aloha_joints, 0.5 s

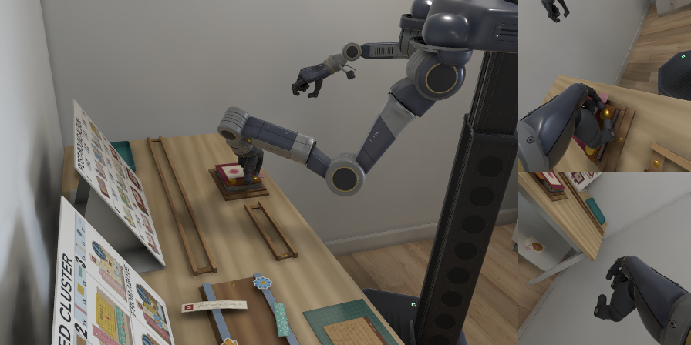R joints 105 75 -101 110 82 -33 -36, 437 -396 141, 33 -17 -93, 83 53 20, 20, tips 16 23 106, 17 72 107, 6 44 74, -10 40 66, -21 39 59. L joints 9 36 -13 68 46 -102 -85, 498 108 30, 0 1 -100, 12 99 1, 11, tips 19 -28 107, 18 -63 108, 7 -45 63, -10 -43 56, -22 -42 51. Torso joints 590. Base. Camera 235 1258 639, 19 -88 -44, -97 -23 4
[0.159, 0.622, -0.234, 1.181, 0.794, -1.777, -1.487, 0.11, 0.019, -0.028, 0.107, 0.018, -0.063, 0.108, 0.007, -0.045, 0.063, -0.010, -0.043, 0.056, -0.022, -0.042, 0.051, 1.838, 1.316, -1.769, 1.915, 1.425, -0.584, -0.622, 0.21, 0.016, 0.023, 0.106, 0.017, 0.072, 0.107, 0.006, 0.044, 0.074, -0.010, 0.040, 0.066, -0.021, 0.039, 0.059, 0.590, 0.000, 0.000, 0.000]

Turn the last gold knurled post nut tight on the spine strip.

[0.142, 0.411, -0.161, 1.480, 0.624, -1.552, -0.998, 0.03, 0.018, -0.036, 0.106, 0.018, -0.062, 0.107, 0.007, -0.044, 0.074, -0.010, -0.041, 0.066, -0.021, -0.039, 0.059, 1.837, 1.316, -1.769, 1.915, 1.425, -0.584, -0.622, 0.20, 0.016, 0.023, 0.106, 0.016, 0.072, 0.107, 0.006, 0.044, 0.074, -0.010, 0.040, 0.066, -0.021, 0.039, 0.060, 0.590, 0.000, 0.000, 0.000]
